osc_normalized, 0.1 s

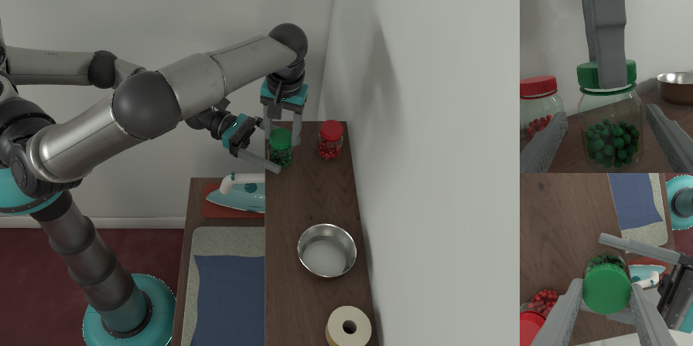R 410 -370 107, -1 0 -100, -43 90 0, 46. L 416 -378 52, 25 -97 1, -97 -25 0, 80. Camera -50 -774 815, 41 42 -81, 71 -70 0

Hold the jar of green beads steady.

[0.000, 0.000, 0.000, 0.000, 0.000, 0.000, 0.11, 0.000, 0.000, 0.000, 0.000, 0.000, 0.000, -0.04]
